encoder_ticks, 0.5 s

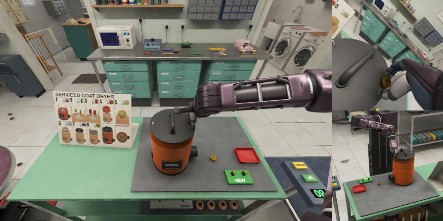R joints 117 46 -118 125 63 -70 92, 482 -137 280, -1 1 -100, 99 -12 -1, 34, tips 13 16 104, 20 62 105, 5 63 106, -9 34 55, -18 33 50. Torso joints 744. Base. Camera 134 -10 653, 75 -6 -66, -8 -100 0
3383,2572,701,3469,2764,1250,3093,34,13,16,104,20,62,105,5,63,106,-9,34,55,-18,33,50,744,0,0,2048

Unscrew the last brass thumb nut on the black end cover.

3521,2208,459,3246,3201,1140,3702,20,12,23,105,20,54,105,5,55,106,-9,34,55,-17,33,50,744,0,0,2048
